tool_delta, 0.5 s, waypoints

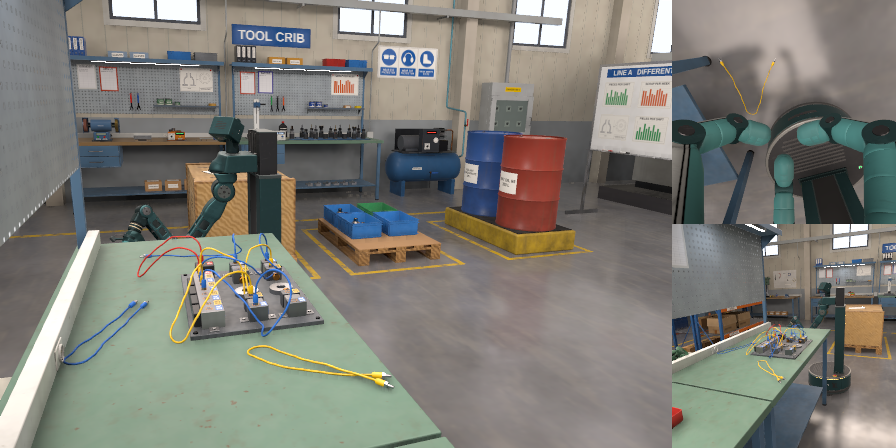R -902 760 2230, 0 100 0, 44 0 90, 27, tips 0 -22 137, 19 11 137, -19 11 136. Base. Camera 1414, 1 24 97, 100 -2 0

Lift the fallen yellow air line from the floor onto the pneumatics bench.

R500500627500500500501t500500500i500500500m500500500
